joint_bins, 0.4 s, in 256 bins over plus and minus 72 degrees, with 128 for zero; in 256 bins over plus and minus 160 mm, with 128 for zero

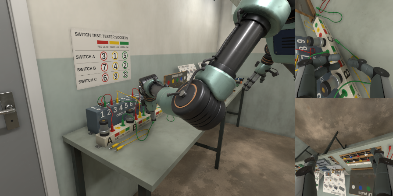R joints -3 11 138 1 -110 -92, 428 -293 223, 42 -15 -89, -5 98 -19, 126, tips 0 -75 146, 12 74 147, -12 74 147. L joints -6 37 101 52 -59 -8, 514 345 97, 52 -29 -80, -82 9 -57, 15, tips 0 17 130, 12 -15 130, -12 -15 131. Torso joints 822. Base. Camera -226 696 420, 88 -39 -28, -41 -91 1

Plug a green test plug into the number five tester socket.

128 128 128 128 128 128 255 128 128 128 128 128 128 128 128 128 156 106 112 103 84 83 29 128 128 128 128 128 128 128 128 128 128 128 128 128
